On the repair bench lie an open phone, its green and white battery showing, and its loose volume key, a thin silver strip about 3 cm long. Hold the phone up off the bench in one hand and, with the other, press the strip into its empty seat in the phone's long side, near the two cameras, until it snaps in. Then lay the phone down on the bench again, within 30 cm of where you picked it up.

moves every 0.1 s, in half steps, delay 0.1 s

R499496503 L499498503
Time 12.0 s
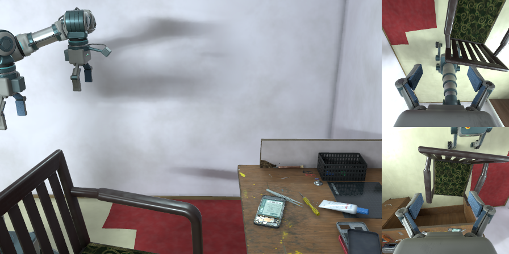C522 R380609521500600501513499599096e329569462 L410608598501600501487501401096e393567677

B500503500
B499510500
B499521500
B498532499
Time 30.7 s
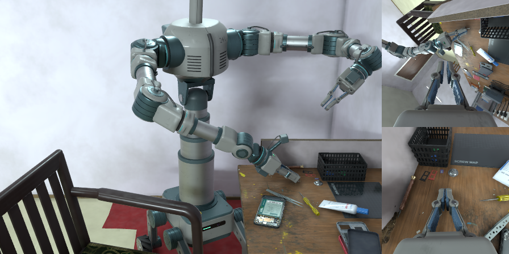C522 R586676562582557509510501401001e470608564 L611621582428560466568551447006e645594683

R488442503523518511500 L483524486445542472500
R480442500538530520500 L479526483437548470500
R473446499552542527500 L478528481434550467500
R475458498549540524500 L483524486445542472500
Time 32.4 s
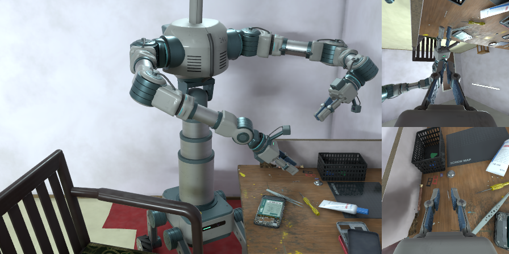C522 R584669562579561509502513401026e469604563 L605628576429560463539489408006e643601679

R507522510481488491500
R504508509491494495500
hold
hold
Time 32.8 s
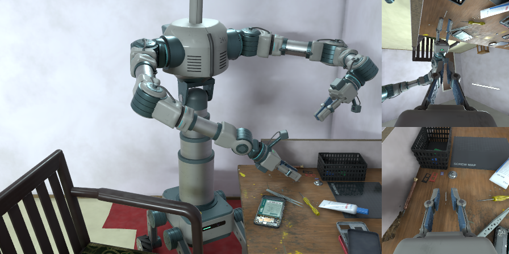C522 R586674562581557509511500401026e469608564 L605628576429560463539489408006e643601679

R499500507
hold
hold
R501500506498502501487
R501504506498504501500
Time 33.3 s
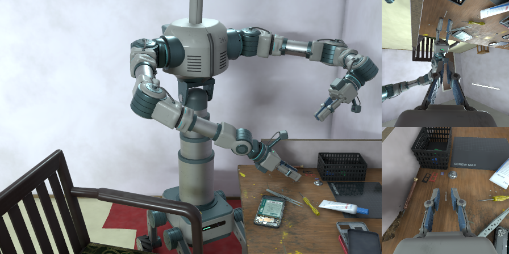C522 R585674562582557509511500401025e469608564 L605628576429560463539489408006e643601679

R501508511500508500500e513492500
R500510513
R499506512
R496508511e497520503
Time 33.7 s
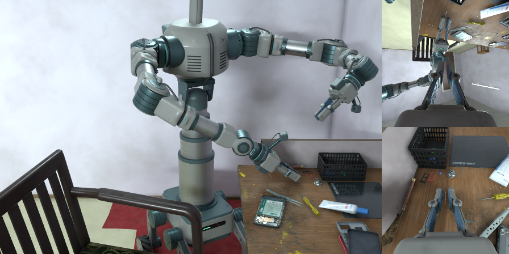C522 R586675562582557506507500400013e471606564 L605628576429560463539489408006e643601679

R498506510e495524504
R499504512e495526504
R499504512e493526503
R500504509e497522503
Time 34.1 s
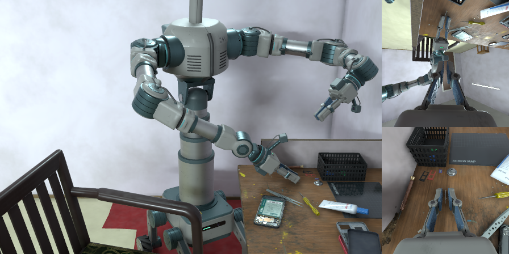C522 R586676562582557506507500400013e470609564 L605628576429560463539489408006e643600679

Re499516503
R499500512
hold
hold
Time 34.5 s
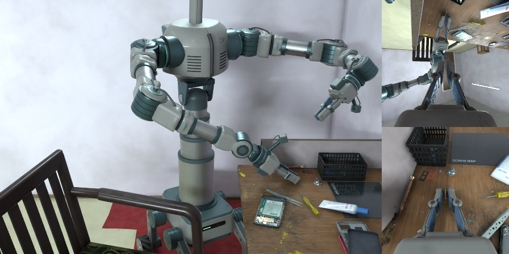C522 R585677562582557506507500400013e469610564 L605628576429560463539489408006e643601679

L500502504
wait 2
R501504511
R501508511499502503493
L501502502
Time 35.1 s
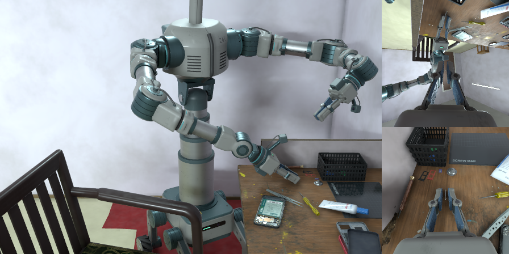C522 R585677562582557506507500400013e469610564 L605628576429560463539489408006e643601679

hold
R499508507500500500500
hold
hold
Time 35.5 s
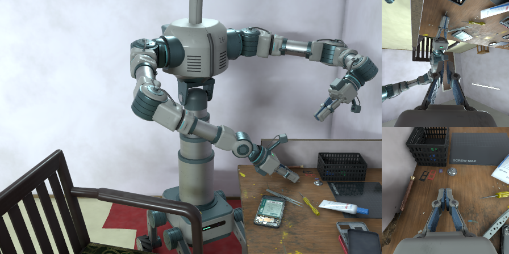C522 R586677562582557506507500400002e470610564 L605628576429560463539489408006e643601679

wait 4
R499506507
R499504507
R499498507
R499492507
R500478509
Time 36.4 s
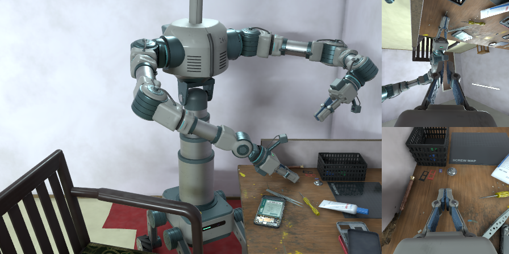C522 R585677562582558506507500400001e470610564 L605628576429560463539489408006e643601679

R498466510501502502500
R494458507511508504500 L496504502497502499500
R489454505522516510500 L493510499495504498500
R481454502534526517500 L483518492489508494500
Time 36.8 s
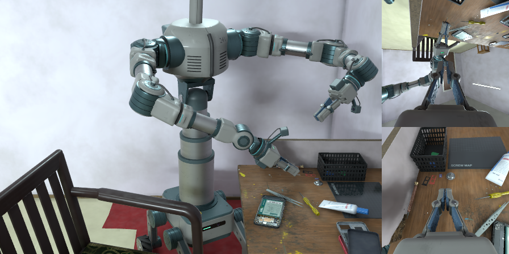C522 R585669562581559506503506400001e468606563 L605629576429560463538488408006e643601679

R478452499545536521500 L474526486483512492500
R474454497553544524500e494458496 L465532481480516490500
R471454496556550527500 L461538478476518487500
R471454496557554529500 L460540476474520486500
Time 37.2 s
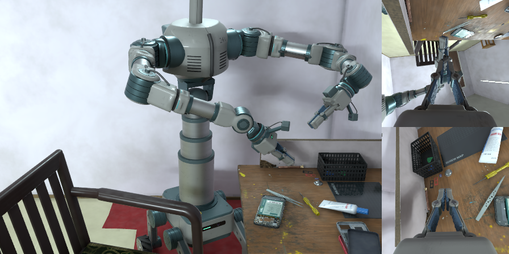C522 R580659560572569507472538412001e465597562 L598634572429560462527474407006e642604676

R470458496555554528500 L460540475474520486500
R474462497545550525500 L460540475474520486500
R479468497537542523500 L460540476474518486500
R485478500525532517500 L464536479476516487500
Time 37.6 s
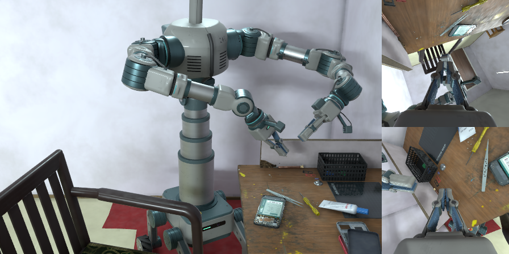C522 R574650559561578509436556448001e464586562 L589643566430560462509454412006e639609670

R492486502516520510500 L470530483482514489500
R497494503 L480520490486510493500
R499498503501502502500 L487514495491506495500
hold
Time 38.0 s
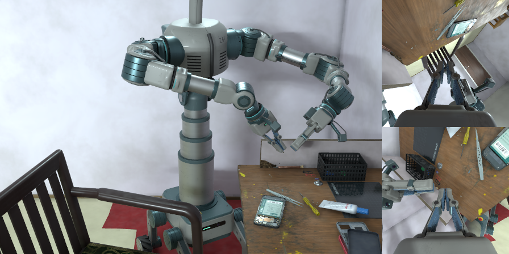C522 R572647559558581510427557463001e464583563 L584648562430560460498443418006e636614665

hold
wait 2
R501502502
hold
R501502502
